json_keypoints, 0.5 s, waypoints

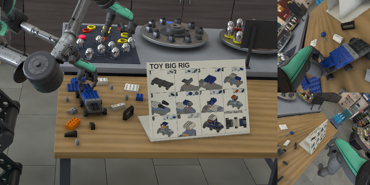R 500 -131 416, 0 0 -100, 96 29 0, 36, tips 15 12 112, 15 82 114, 6 43 74, -10 40 66, -21 39 59. L 413 200 59, 1 -2 -100, -98 -21 -1, 15, tips 15 -27 124, 15 -68 125, 7 -45 63, -10 -42 56, -22 -42 51. Base. Camera 344 -1588 969, 14 88 -46, 99 -12 8
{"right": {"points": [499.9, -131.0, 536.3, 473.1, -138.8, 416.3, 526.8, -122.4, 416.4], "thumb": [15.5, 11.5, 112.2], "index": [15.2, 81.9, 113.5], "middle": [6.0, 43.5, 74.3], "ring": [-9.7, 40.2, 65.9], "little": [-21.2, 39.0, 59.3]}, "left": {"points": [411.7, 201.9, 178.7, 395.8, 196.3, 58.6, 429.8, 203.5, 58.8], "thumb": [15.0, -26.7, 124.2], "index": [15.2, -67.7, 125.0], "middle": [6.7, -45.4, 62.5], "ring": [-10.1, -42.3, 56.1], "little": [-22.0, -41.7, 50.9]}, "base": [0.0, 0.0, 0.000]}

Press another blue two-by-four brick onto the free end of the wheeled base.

{"right": {"points": [499.9, -131.1, 536.4, 472.8, -138.9, 416.3, 527.1, -122.4, 416.4], "thumb": [15.4, 11.5, 112.2], "index": [15.3, 82.5, 113.2], "middle": [6.1, 43.5, 74.4], "ring": [-9.8, 40.6, 65.7], "little": [-20.8, 38.6, 58.8]}, "left": {"points": [412.0, 202.0, 175.1, 403.0, 197.9, 55.1, 423.1, 202.1, 55.2], "thumb": [16.3, -43.4, 119.4], "index": [17.6, -50.9, 120.3], "middle": [6.8, -44.9, 62.7], "ring": [-10.2, -42.5, 55.9], "little": [-21.6, -41.7, 50.8]}, "base": [0.0, 0.1, 0.000]}
